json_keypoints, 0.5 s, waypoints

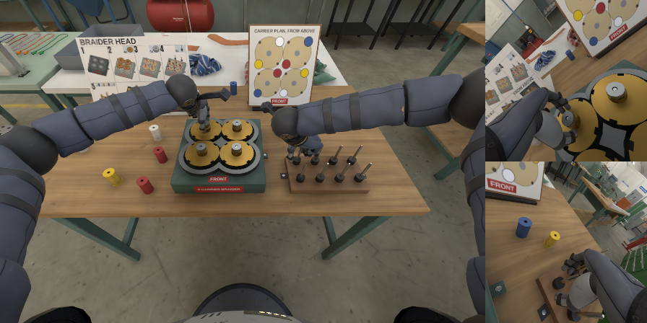R 547 -181 70, 0 0 -100, 53 -85 0, 44, tips 15 17 124, 24 76 126, 7 77 125, -10 41 66, -22 40 59. L 655 133 109, 0 0 -100, -100 -4 0, 40, tips 15 -19 124, 24 -74 125, 7 -74 125, -10 -40 66, -21 -39 60. Base. Head 0 52. Camera 126 1 570, 62 0 -78, 0 -100 0
{"right": {"points": [547.4, -181.2, 190.0, 530.2, -153.9, 70.0, 564.4, -208.4, 69.9], "thumb": [14.9, 17.2, 124.4], "index": [24.2, 76.0, 125.6], "middle": [6.7, 76.9, 125.4], "ring": [-9.6, 40.7, 66.4], "little": [-21.8, 39.5, 59.5]}, "left": {"points": [654.9, 133.6, 229.1, 625.1, 132.1, 109.1, 685.1, 134.4, 109.2], "thumb": [15.1, -19.3, 123.8], "index": [23.6, -74.4, 125.2], "middle": [6.5, -74.2, 125.0], "ring": [-9.9, -40.0, 66.0], "little": [-21.0, -38.8, 59.6]}, "base": [0.0, 0.0, 0.000], "head": [0.000, 0.902]}

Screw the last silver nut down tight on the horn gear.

{"right": {"points": [547.5, -181.8, 189.8, 530.2, -154.4, 69.8, 564.5, -209.0, 69.7], "thumb": [14.3, 16.6, 124.7], "middle": [6.6, 76.7, 125.4], "ring": [-9.6, 40.7, 66.5], "little": [-21.7, 39.5, 59.6]}, "left": {"points": [655.0, 132.7, 228.9, 630.4, 131.6, 108.9, 679.6, 133.4, 108.9], "thumb": [15.1, -24.3, 123.8], "index": [23.6, -67.6, 125.2], "middle": [6.5, -66.2, 125.1], "ring": [-10.0, -40.1, 65.3], "little": [-20.7, -38.8, 59.6]}, "base": [0.1, 0.0, 0.000]}
